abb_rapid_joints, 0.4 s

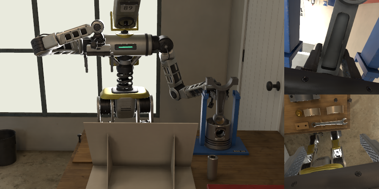R joints 98 43 -69 126 -69 108 -93, 312 -141 355, 0 0 -100, 0 -100 0, 110. L joints -3 16 33 110 -104 40 -52, 497 414 251, 99 -12 2, 12 99 0, 38. Torso joints 477. Base. Camera 1935 -111 737, -95 10 -30, 11 99 0
T_ROB_R: MoveAbsJ [98.0,43.2,-68.9,125.6,-69.1,107.6,-93.3], vmax, fine, tool0;
T_ROB_R: g_MoveTo 110.0;
T_ROB_L: MoveAbsJ [-3.4,16.0,32.9,109.5,-104.1,39.5,-51.6], vmax, fine, tool0;
T_ROB_L: g_MoveTo 38.3;
Set_torso [476.8];
Set_base [0.0,0.0,0.0];

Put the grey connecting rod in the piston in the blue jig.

T_ROB_R: MoveAbsJ [97.9,43.5,-68.8,126.0,-69.0,107.5,-93.2], vmax, fine, tool0;
T_ROB_L: MoveAbsJ [-4.3,12.9,32.9,104.5,-97.0,38.7,-63.2], vmax, fine, tool0;
T_ROB_L: g_MoveTo 28.2;
